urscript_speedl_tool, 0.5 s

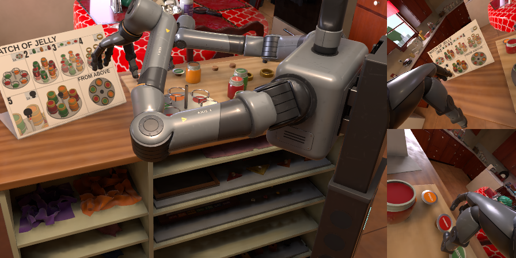R -97 813 1722, 1 100 2, -80 0 59, 37, tips 17 10 114, 27 83 116, 6 44 75, -13 40 67. L -191 583 1211, 0 100 0, 85 0 -52, 96, tips 17 13 122, 29 -106 123, 6 -107 125, -18 -107 121. Base. Camera 870, 2 54 84, 100 -4 0

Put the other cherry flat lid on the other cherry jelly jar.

speedl(in_tool([-0.005, 0.005, 0.051, 0.00, 0.00, 0.00]), a=5) # right
rq_move(158) # right
set_thumb([0.000, 0.000, 0.000]) # right
set_index([0.000, 0.000, 0.000]) # right
set_middle([0.000, 0.000, 0.000]) # right
set_ring([0.000, 0.000, 0.000]) # right
speedl(in_tool([0.000, 0.000, 0.000, 0.00, 0.00, 0.00]), a=5) # left
rq_move(0) # left
set_thumb([0.000, 0.000, 0.000]) # left
set_index([0.000, 0.000, 0.000]) # left
set_middle([0.000, 0.000, 0.000]) # left
set_ring([0.000, 0.000, 0.000]) # left
set_base([0.000, 0.000, 0.000])
